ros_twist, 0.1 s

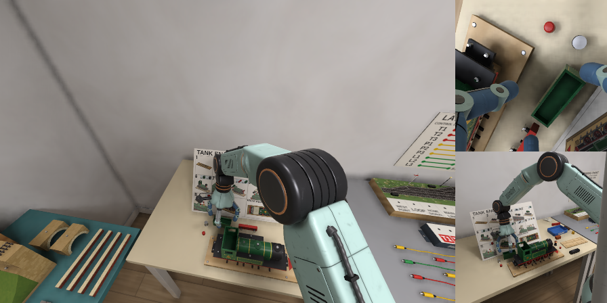R 398 307 73, -34 3 -94, 94 -8 -34, 79, tips 0 -23 147, 52 30 146, -52 30 146. Base. Camera 58 224 716, 77 12 -63, 16 -99 0

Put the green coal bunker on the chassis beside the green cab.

twist: {linear: {x: 0.001, y: 0.001, z: -0.052}, angular: {x: 0.00, y: 0.00, z: 0.00}}
gripper: {position: 0.079}
thumb: {thumb_x: 0.000, thumb_y: 0.000, thumb_z: 0.000}
index: {index_x: 0.000, index_y: 0.000, index_z: 0.000}
middle: {middle_x: 0.000, middle_y: 0.000, middle_z: 0.000}
cmd_vel: {linear: {x: 0.000, y: 0.000}, angular: {z: 0.00}}
